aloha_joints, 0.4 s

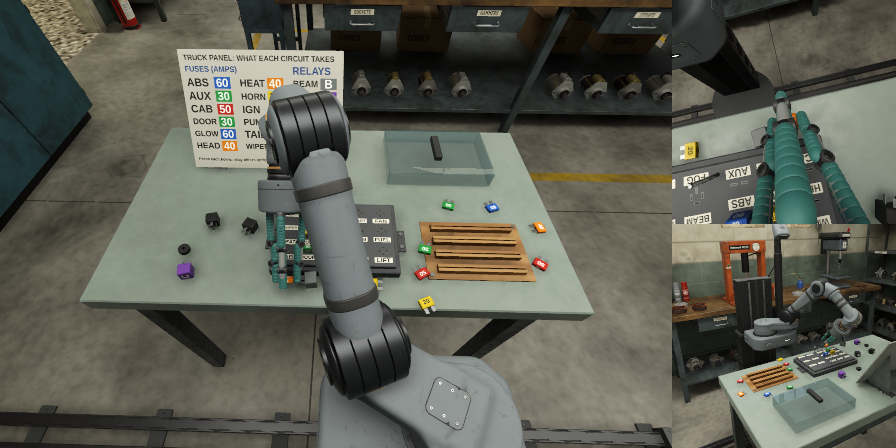R joints -61 40 40 92 -22 111 130, 307 284 58, -71 -1 -71, -36 86 35, 35. Torso joints 622. Base. Head 2 54. Camera 13 171 646, 59 2 -81, 3 -100 0
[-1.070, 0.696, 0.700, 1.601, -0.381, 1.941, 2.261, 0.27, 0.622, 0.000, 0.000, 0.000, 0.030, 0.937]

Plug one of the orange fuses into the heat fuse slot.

[-1.037, 0.675, 0.729, 1.551, -0.379, 1.965, 2.257, 0.25, 0.622, 0.000, 0.000, 0.000, 0.028, 0.936]
